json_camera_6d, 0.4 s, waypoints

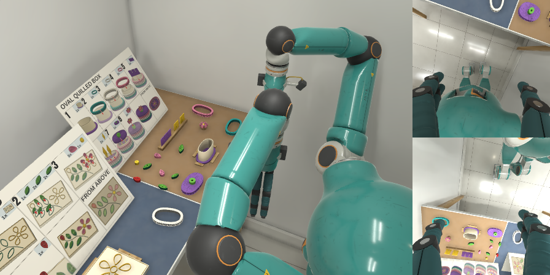R 187 -65 1054, 1 75 66, -20 64 -74, 126, tips 0 -75 146, 12 74 147, -12 74 147. L 132 116 857, 1 75 66, 20 -64 74, 126, tips 0 75 145, 12 -74 147, -12 -74 147. Base. Camera 915, -1 -75 -66
{"right": {"position": [0.187, -0.065, 1.054], "rotation": [0.980, 0.128, -0.155, -0.201, 0.645, -0.738], "gripper": 0.126, "thumb": [0.000, -0.075, 0.146], "index": [0.012, 0.074, 0.147], "middle": [-0.012, 0.074, 0.147]}, "left": {"position": [0.132, 0.116, 0.857], "rotation": [-0.980, -0.125, 0.155, 0.199, -0.645, 0.738], "gripper": 0.126, "thumb": [0.000, 0.075, 0.145], "index": [0.012, -0.074, 0.147], "middle": [-0.012, -0.074, 0.147]}, "base": [0.000, 0.000, 0.000]}

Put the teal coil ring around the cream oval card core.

{"right": {"position": [0.183, -0.064, 1.053], "rotation": [0.980, 0.125, -0.158, -0.201, 0.646, -0.737], "gripper": 0.126, "thumb": [0.000, -0.075, 0.146], "index": [0.012, 0.074, 0.147], "middle": [-0.012, 0.074, 0.147]}, "left": {"position": [0.128, 0.118, 0.857], "rotation": [-0.980, -0.123, 0.158, 0.200, -0.646, 0.737], "gripper": 0.126, "thumb": [0.000, 0.075, 0.145], "index": [0.012, -0.074, 0.147], "middle": [-0.012, -0.074, 0.147]}, "base": [0.075, 0.030, -0.087]}
